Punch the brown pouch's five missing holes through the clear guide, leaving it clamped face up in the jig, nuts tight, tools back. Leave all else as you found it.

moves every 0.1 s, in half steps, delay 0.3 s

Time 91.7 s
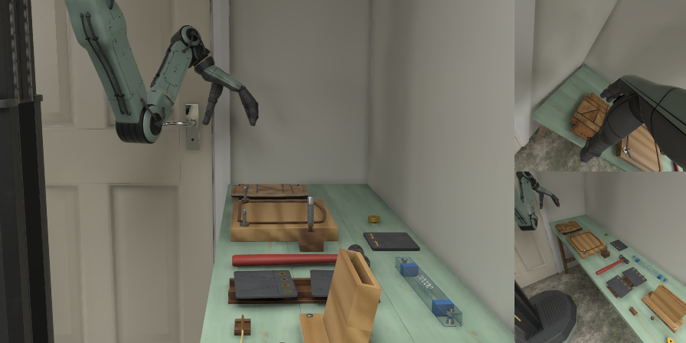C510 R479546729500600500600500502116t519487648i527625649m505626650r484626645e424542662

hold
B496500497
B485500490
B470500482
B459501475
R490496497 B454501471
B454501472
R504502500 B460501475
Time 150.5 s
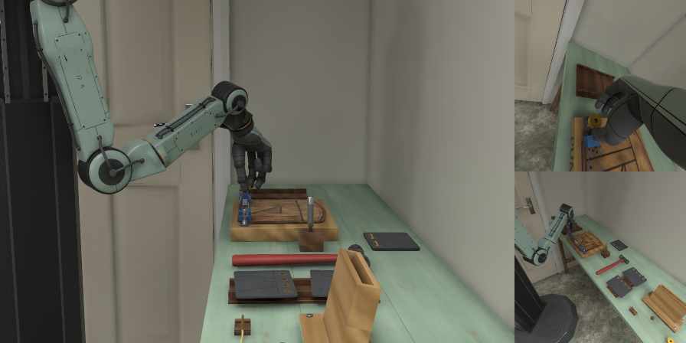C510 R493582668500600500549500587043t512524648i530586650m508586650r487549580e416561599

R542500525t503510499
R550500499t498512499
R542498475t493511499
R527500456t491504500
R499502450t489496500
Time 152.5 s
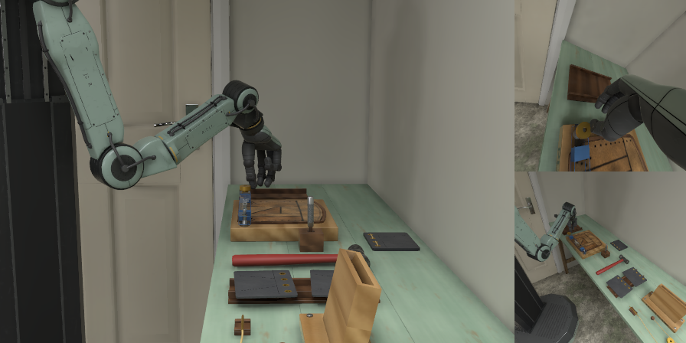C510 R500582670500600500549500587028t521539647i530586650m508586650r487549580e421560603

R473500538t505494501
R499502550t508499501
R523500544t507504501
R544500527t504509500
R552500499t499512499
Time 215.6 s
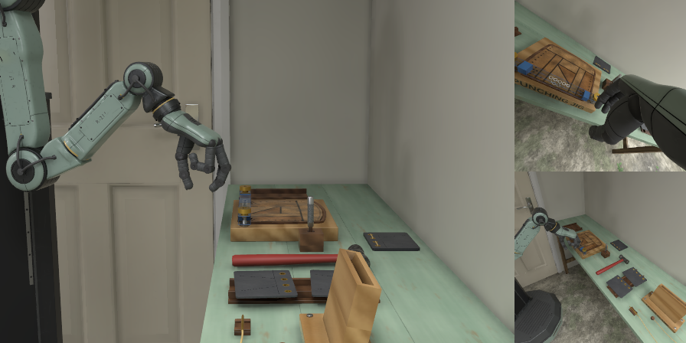C510 R468570604500600500598500480040t519527649i531585650m508586650r487548579e370564619

R562506444500542500500
R573508431500552500500
R581510423498558500500
R583508421498560498500
R579508425498556498500
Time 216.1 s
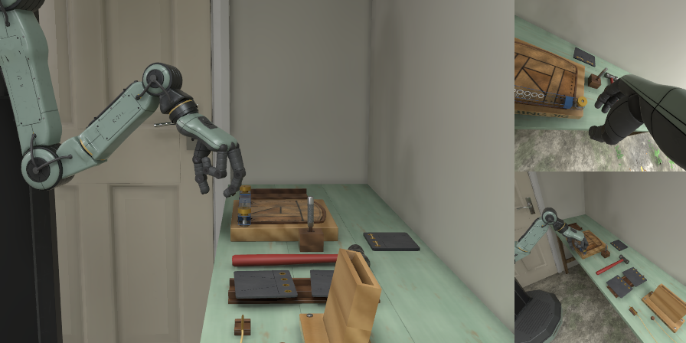C510 R478571595499600500591501458042t519526649i531586650m508587650r487548579e380563617

R573506433498552498500
R566506438496548498500
R560506442496544500500
R556506446498540500500
R553504449498538498500
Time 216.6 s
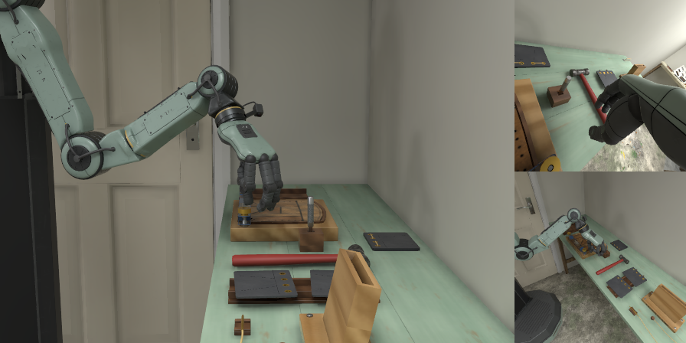C510 R499573575500600501556501417042t519526649i531586650m508587650r487548579e404555612

R549504453498536498500
R545504457498532498500
R541506463498528498500
R530514472500520500500
R517520481500514500500
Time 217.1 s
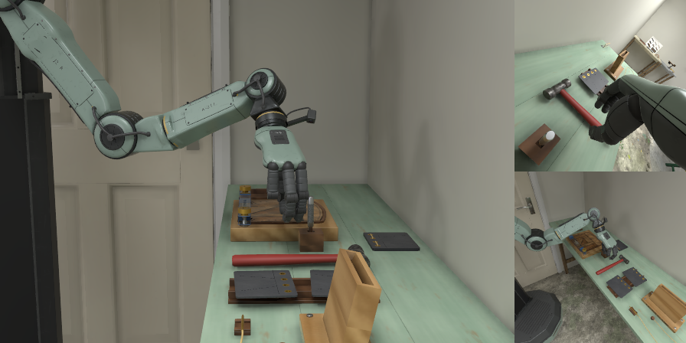C510 R516575559500600500518500402042t519526649i531586650m508587650r487548579e424543607

R509522491
R504518496498502498500
R500512500
hold
hold
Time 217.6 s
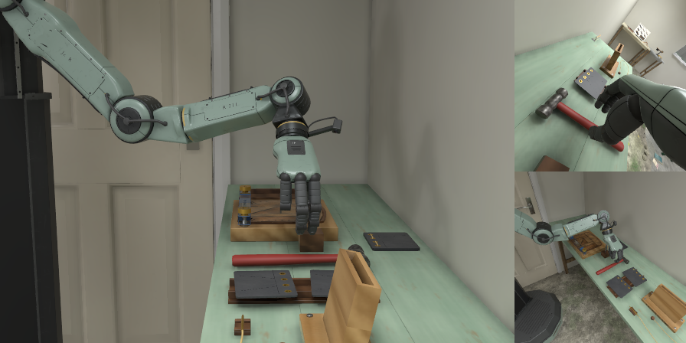C510 R522580553500600500503500400042t519526649i531586650m508587650r487548579e434534603

hold
R498512498
R498526496500502500500
R498540496
R500546496500502500500t500502500i500498500m500498500
R498542496t501504499m500498499
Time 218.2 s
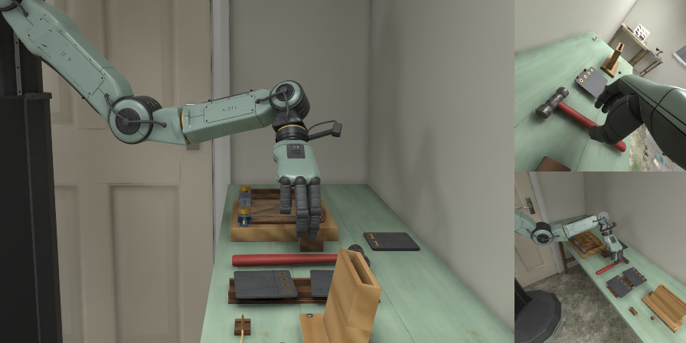C510 R522582553500600500503500400042t519526649i531586650m508587650r487548579e434535603

R500532498t500502500i500499500m500498500
R498524500
R498516500
R500512500
R500512500
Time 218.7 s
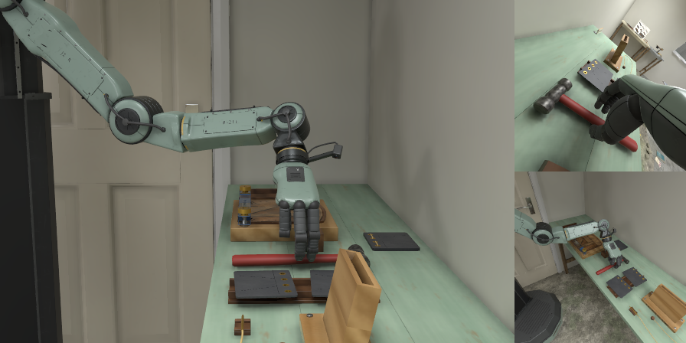C510 R522593552500600500502500400037t520528648i531585650m508585649r487548579e434535603

R500508500
hold
hold
Rt500503500i500496500m500496500
Rt500505500i500495500m500495500
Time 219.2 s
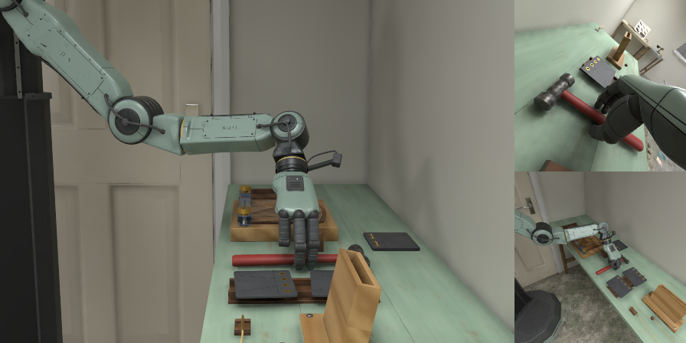C510 R522597552500600500502500400038t519528649i531585650m508584650r487548579e434535603

Ri500495500m500495500
Rt500505500i500495500m500495500
Rt500504500i500495500m500495500
Rt500504500i500495500m500495500
Rt500504500i500495500m500495500
Rt500505500i500495500m500499500
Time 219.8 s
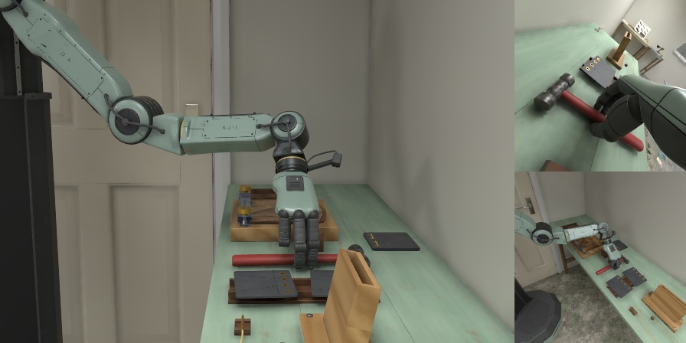C510 R522597552500600500502500400027t519533649i531579650m508578650r487548579e434535603

Rt500504499i499498499m500498499
R500500500t501511496i499496498m500495497r500500498
Rt502518494i498492497m499491496r500500496
Rt502519494i499491497m499491496
Rr500500496
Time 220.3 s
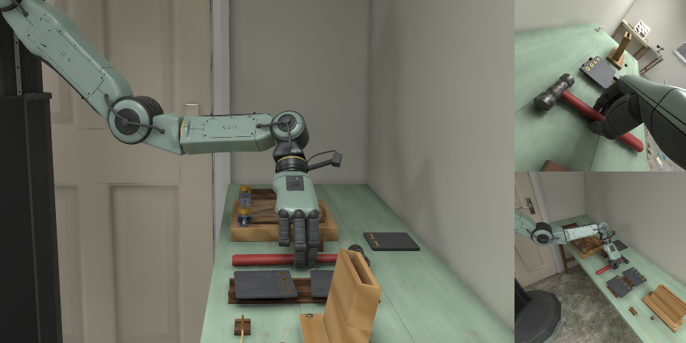C510 R522597552500600500502500400019t519536649i531574650m508575650r487548579e434535603

Rr500500497
Rr500500497
Rr500501497
hold
R498498500r500501497
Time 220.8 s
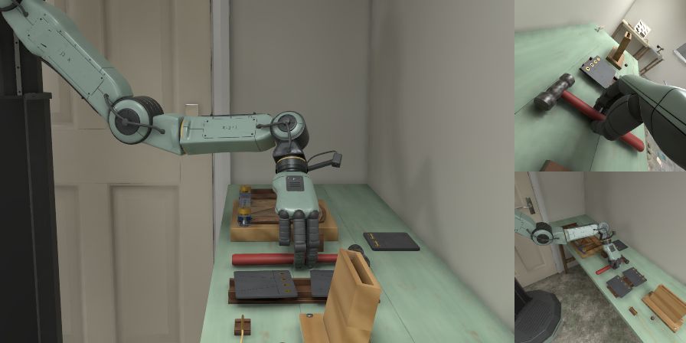C510 R522597552500600500502500400017t519538648i531573650m508574649r487548573e434535603

R494498500
R486500499r500501497
R480500499
R466500500
R450500501r500502499
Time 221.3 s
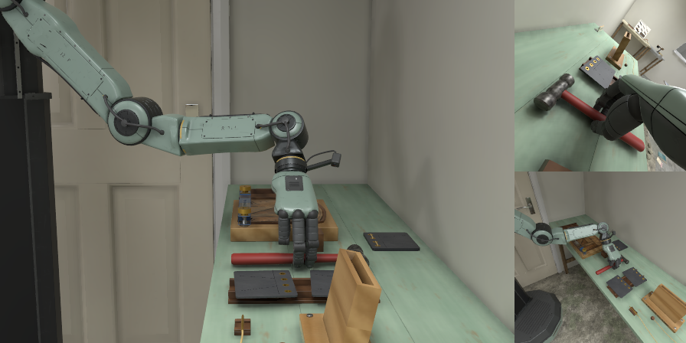C510 R522597552500600500502500400017t519538648i531573650m508574649r487550570e433535603

R434500500
R420498499
R412498498
R408500498
R406500498
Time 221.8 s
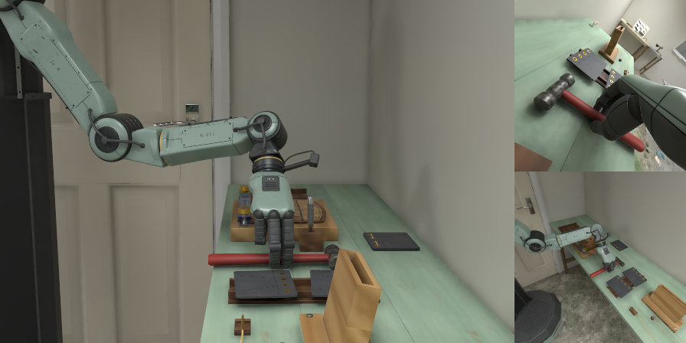C510 R508597552500600500502500400017t520538648i531573650m508574649r487552567e422544604

R406500500
R412500500
R426502499
R444504498
R460506499
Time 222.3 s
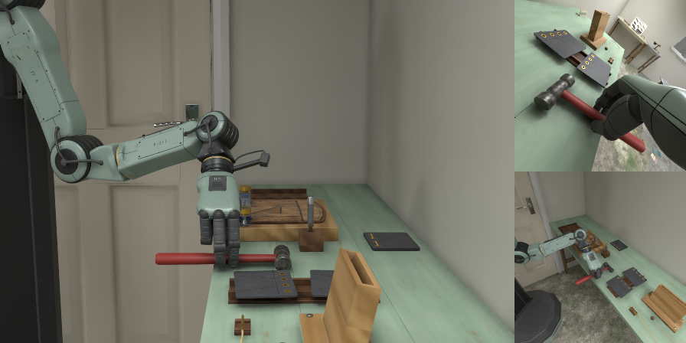C510 R485596551501600500502500400017t520538648i531573650m508573649r487552567e399557608

R472506500
R480506501
R482506501
R484504499
R488502499t500509498i499496499m500496499
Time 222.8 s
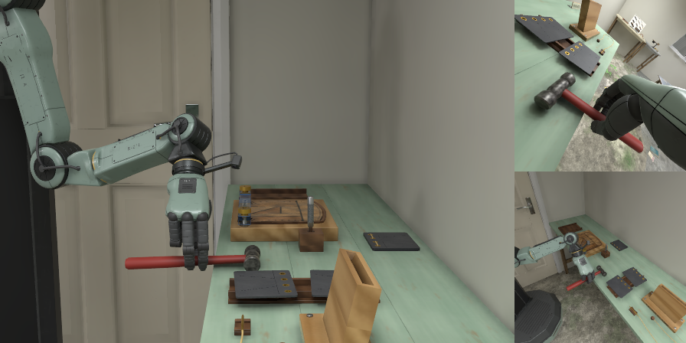C510 R470598551500600500502500400017t520538648i531573650m508574649r487552567e387561611

Rt500499500i500500501m500499500
R498500500i500501500m500501500
hold
Rt500500499i500501499m500501499
Rt500499500i500501500m500501500
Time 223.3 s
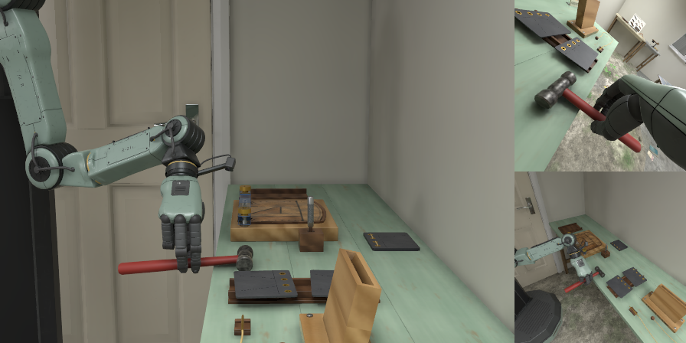C510 R467599551500600500502500400019t520537648i531574650m508574650r487552567e384562612

Rt500495500i500506500m500505500r500500501
Rt500491500i500510500m500509500r500498505
Rt500491500i500510500m500510500r500498506
Rt500495500r500499506
Rr500499506
